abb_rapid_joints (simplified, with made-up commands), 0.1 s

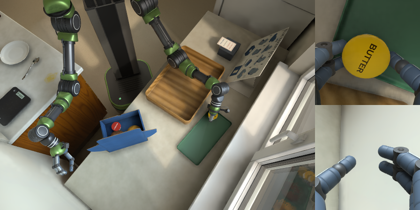R joints 25 43 75 39 -93 -4, 825 -412 1012, 96 14 -24, 28 -50 82, 30, tips 0 -24 146, 12 22 147, -12 22 146. L joints 25 44 64 33 -84 117, 721 464 846, 7 9 -99, 78 -63 0, 49, tips 0 33 145, 12 -34 146, -12 -33 146. Torso joints 498. Base. Camera 1046 45 2120, -36 8 -93, 28 96 -3
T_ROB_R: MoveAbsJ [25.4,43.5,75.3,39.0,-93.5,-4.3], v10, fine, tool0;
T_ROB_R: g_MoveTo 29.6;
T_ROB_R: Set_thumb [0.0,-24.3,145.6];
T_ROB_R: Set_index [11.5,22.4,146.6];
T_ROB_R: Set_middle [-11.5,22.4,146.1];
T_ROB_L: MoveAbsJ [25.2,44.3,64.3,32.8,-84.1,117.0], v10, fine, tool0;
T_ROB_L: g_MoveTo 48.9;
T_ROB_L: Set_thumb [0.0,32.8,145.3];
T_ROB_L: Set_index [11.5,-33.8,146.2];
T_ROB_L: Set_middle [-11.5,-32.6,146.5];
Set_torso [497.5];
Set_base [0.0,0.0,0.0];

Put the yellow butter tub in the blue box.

T_ROB_R: g_MoveTo 29.1;
T_ROB_R: Set_thumb [0.0,-24.4,145.6];
T_ROB_R: Set_index [11.5,22.5,146.5];
T_ROB_R: Set_middle [-11.5,22.3,146.2];
T_ROB_L: MoveAbsJ [24.6,46.6,70.6,32.5,-91.4,121.8], v300, fine, tool0;
T_ROB_L: g_MoveTo 33.9;
T_ROB_L: Set_thumb [0.0,26.8,144.5];
T_ROB_L: Set_index [11.5,-28.1,145.3];
T_ROB_L: Set_middle [-11.5,-27.3,145.5];
Set_base [0.0,0.1,0.0];
